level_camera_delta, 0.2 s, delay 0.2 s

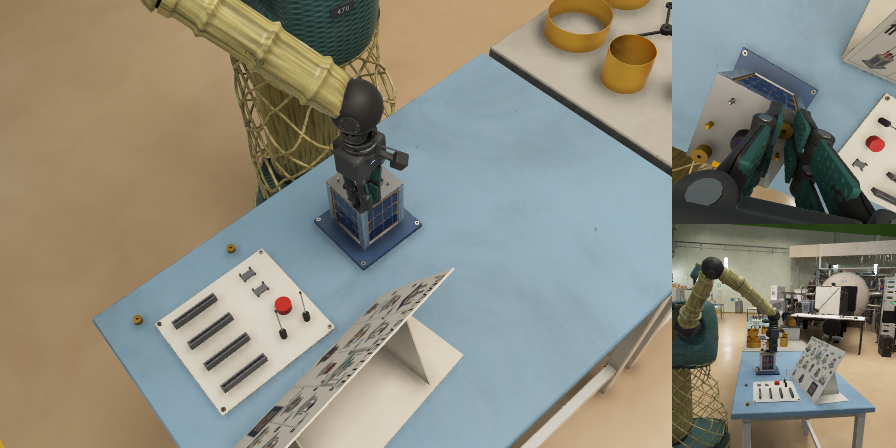R -31 1011 764, 1 100 1, -62 1 -78, 13. Base. Camera 2056, -7 82 57, 100 8 0

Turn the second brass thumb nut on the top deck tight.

R499500500500610502487 B500500500
